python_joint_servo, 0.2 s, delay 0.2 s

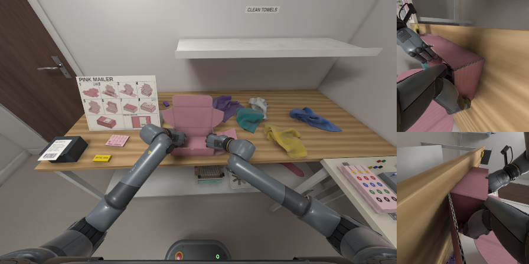R joints 15 41 -43 113 16 -29 -45, 596 -77 33, 86 -3 -51, 3 100 -1, 0, tips 17 40 123, 24 52 125, 6 45 64, -14 43 57. L joints 14 23 -27 112 24 -66 -78, 604 123 33, 77 22 -60, 2 93 36, 27, tips 17 -25 123, 26 -73 124, 6 -66 123, -13 -40 64. Torso joints 607. Base. Head 0 46. Camera 128 0 563, 70 0 -72, 0 -100 0
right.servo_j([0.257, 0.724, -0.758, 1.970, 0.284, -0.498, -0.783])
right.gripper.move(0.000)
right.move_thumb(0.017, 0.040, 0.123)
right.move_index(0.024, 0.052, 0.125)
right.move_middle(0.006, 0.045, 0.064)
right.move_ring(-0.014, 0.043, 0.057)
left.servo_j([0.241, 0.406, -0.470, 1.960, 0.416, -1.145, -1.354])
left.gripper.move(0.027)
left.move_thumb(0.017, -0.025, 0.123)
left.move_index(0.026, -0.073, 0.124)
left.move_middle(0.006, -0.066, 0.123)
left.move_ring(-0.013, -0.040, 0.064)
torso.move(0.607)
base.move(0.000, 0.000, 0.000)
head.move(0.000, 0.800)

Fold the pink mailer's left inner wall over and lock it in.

right.servo_j([0.240, 0.706, -0.760, 1.942, 0.246, -0.467, -0.801])
right.move_thumb(0.022, 0.077, 0.103)
right.move_index(0.021, 0.017, 0.101)
right.move_ring(-0.013, 0.042, 0.057)
left.servo_j([0.243, 0.407, -0.478, 1.951, 0.405, -1.142, -1.355])
left.gripper.move(0.010)
left.move_thumb(0.017, -0.040, 0.120)
left.move_index(0.025, -0.064, 0.123)
left.move_middle(0.006, -0.060, 0.122)
left.move_ring(-0.013, -0.042, 0.061)
torso.move(0.606)
head.move(-0.002, 0.801)
